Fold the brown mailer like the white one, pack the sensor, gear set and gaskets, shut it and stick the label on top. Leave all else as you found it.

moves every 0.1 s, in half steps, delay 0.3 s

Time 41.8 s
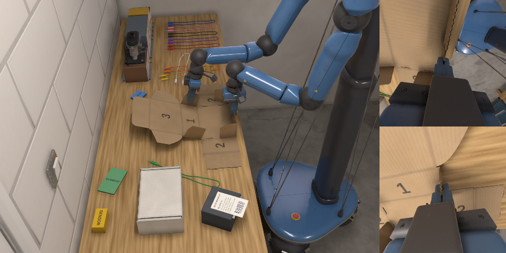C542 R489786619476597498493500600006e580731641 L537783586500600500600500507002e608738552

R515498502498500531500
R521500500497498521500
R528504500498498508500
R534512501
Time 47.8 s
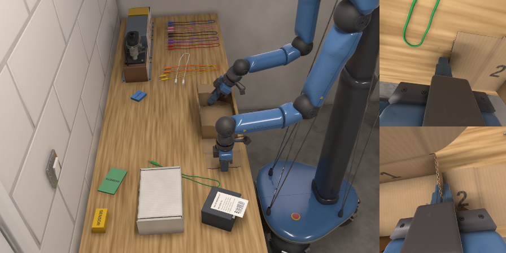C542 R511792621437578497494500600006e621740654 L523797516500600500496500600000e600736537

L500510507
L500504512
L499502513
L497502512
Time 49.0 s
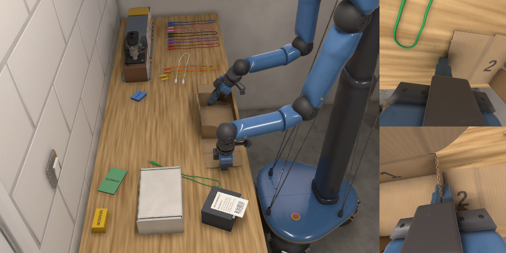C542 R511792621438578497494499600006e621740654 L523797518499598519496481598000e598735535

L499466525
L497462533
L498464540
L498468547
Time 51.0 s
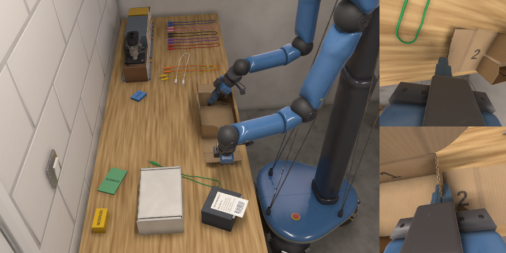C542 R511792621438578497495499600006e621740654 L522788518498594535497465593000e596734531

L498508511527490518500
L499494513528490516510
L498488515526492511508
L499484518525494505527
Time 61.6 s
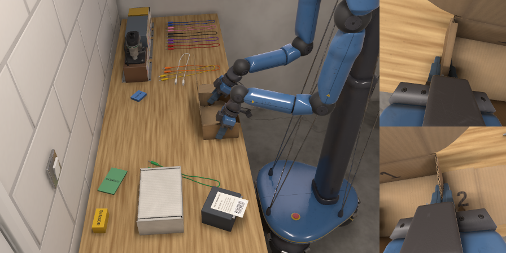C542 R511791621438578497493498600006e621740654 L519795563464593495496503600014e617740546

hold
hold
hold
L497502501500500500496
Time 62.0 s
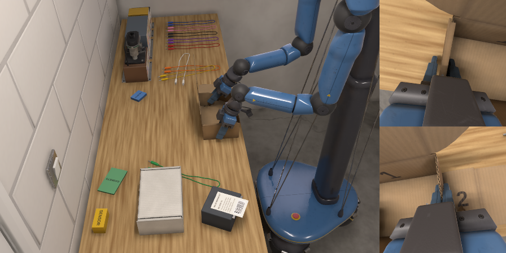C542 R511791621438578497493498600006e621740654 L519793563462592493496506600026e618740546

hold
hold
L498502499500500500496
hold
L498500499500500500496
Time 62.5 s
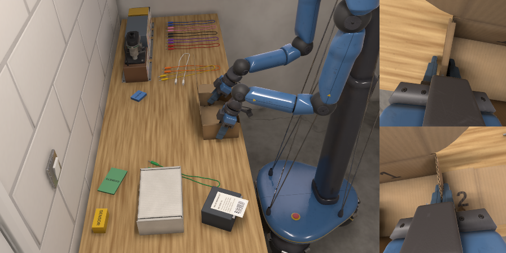C542 R511791621438578497493498600006e621740654 L519793563462592493496506600023e618740546

hold
L498502499500500500496
hold
L498502499498500499496
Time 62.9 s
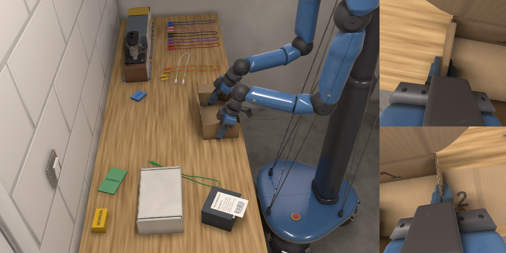C542 R511791621438578497493498600006e621740654 L519793563461592493496506600016e618740546

L498504499
L500506500497500501500
hold
hold
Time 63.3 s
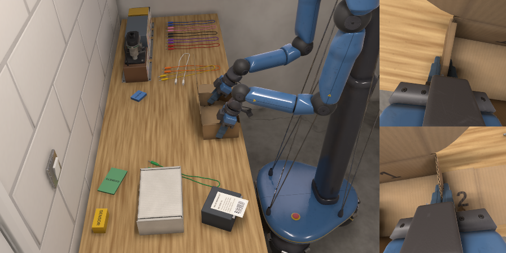C542 R511791621438578497493499600006e621740654 L519793563461592494496504600014e619740546

R502524501498504503518 L499504502
hold
hold
hold
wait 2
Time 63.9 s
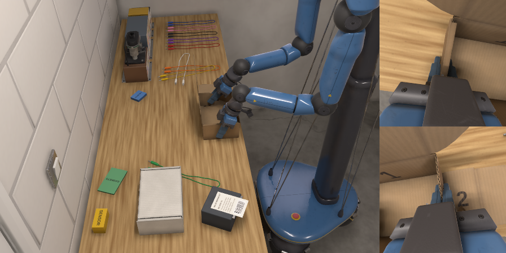C542 R511791621438578497493498600006e621740654 L519793563461592495496504600014e619740546

R503518502
R517494503499506495500
R533464503499506486500
R536440502498504483500
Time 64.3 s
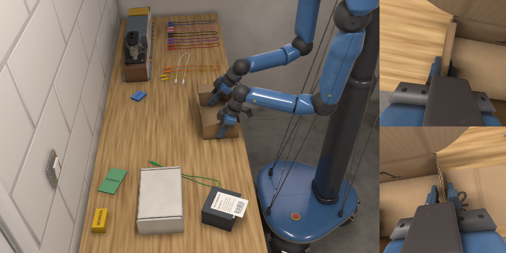C542 R511792621438578497493498600024e621740653 L519793563461592495496504600014e619740546

R538438506499502478476
R541444517501500475500
R546456529501500475500
R548480544501502475500
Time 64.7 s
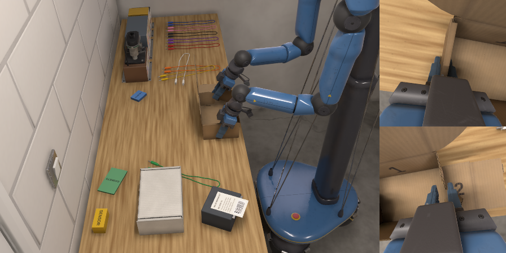C542 R519782621448586498495499600024e622740654 L519793564461592495496504600014e619740546

R546506552502502473500
R532540537502500473500
R512562511500500477500
R489544480499500486500
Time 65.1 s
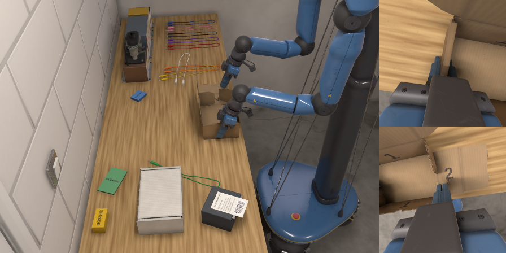C542 R529775629465594499496500600000e623740654 L519793564461592495496504600014e619740546

R473514454
R478500455501500498500
R488498465
R496500467
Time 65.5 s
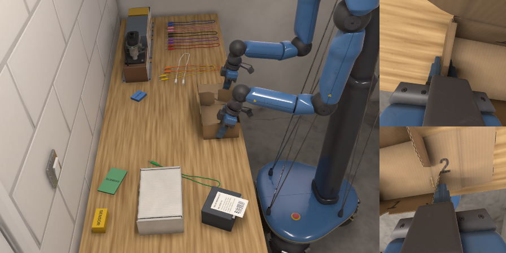C542 R530784629478598498496501600000e620740653 L519793564461592495496504600014e619740546

R500500463
R509500461
R517500463
R521502471
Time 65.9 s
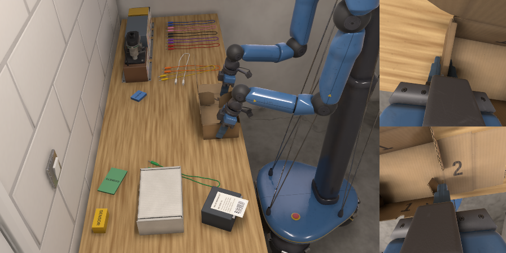C542 R528784620478598499496500600000e614740651 L519793564461592495496504600014e619740546

R519502483
R498498508
R476490530
R474470541
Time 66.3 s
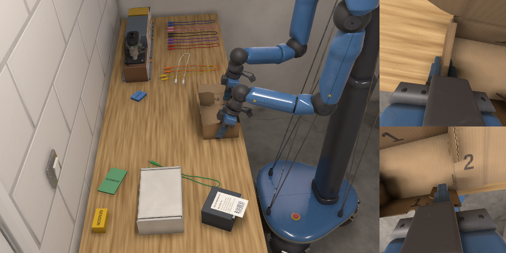C542 R531784613478598499496500600000e614740650 L519793564461592495496504600014e619740546

R486454540
R495466525
hold
R499500502
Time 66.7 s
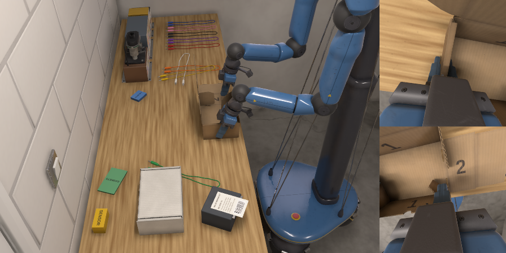C542 R528779620479598498496501600000e613740650 L519793564461592495496504600014e619740546

hold
hold
hold
hold
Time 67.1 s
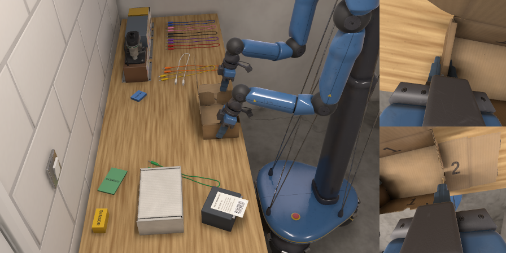C542 R528776622478598498496501600000e612740650 L519793564461592495496504600014e619740546

R493498533500500496500
R483500569501500491500
R480516587502500489500
R479532596502500489500
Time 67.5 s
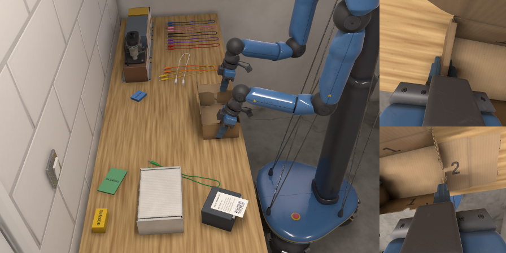C542 R527776623479598499495501600000e612740650 L519793564461592495496504600014e619740546

R478536598502500489500
R478536598503500488500
R478538598503500488500
R478540594502500489500
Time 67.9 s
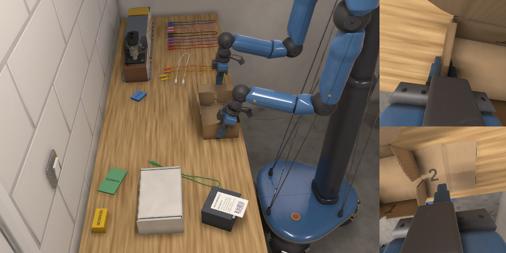C542 R523781643487599499496501600000e609739651 L519793564461592495496504600014e619740546

R484556576502500489500
R490566554502502492500
R493544528503500495500
R498514508
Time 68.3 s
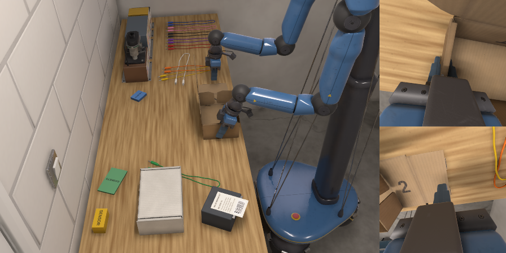C542 R518790664496600499496501600000e601738654 L519793564461592495496504600014e619740546

hold
hold
hold
hold
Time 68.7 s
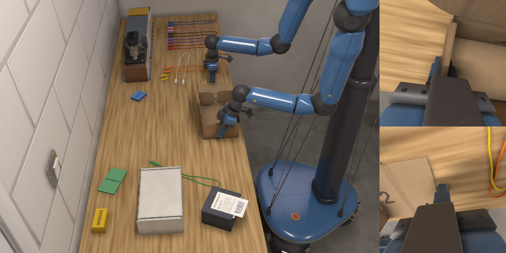C542 R518798669500600500496500600000e596737655 L519793564461592495496504600014e619740546

R497506498
R498510496
R499506490
R501504487
R501504487
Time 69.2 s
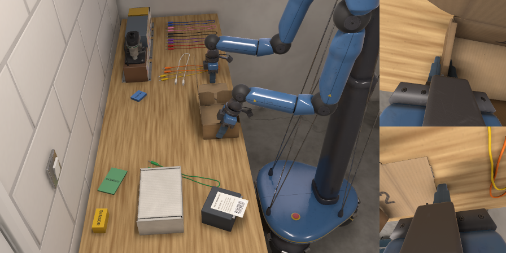C542 R517798669500600500496500600000e596737655 L519793564461592495496504600014e619740546

R501504487496500500500
R500502488488500500500
R501500491479500500500
R501498491469500498500
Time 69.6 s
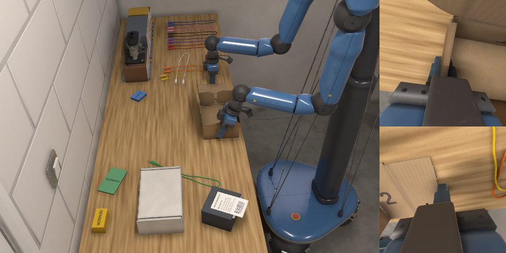C542 R517798667500600501496499600000e596737655 L519793564461592495496504600014e619740546

R501492491464500498500 L499504502
R501486491464500498500
R500482488466500499500
R500474484479500500500
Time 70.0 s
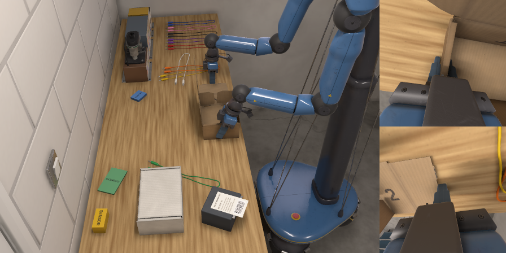C542 R517798667500599487496513599000e595737657 L519794563461592495496504600014e619740546

R502468480
R502464473
R503462467
R503466458
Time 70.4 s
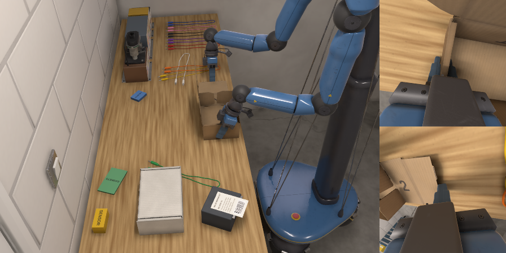C542 R517794666501594467496533594000e593736660 L519794563461592495496504600014e619740546

R504472454497500498500
R501482462
R500490484
R500506516
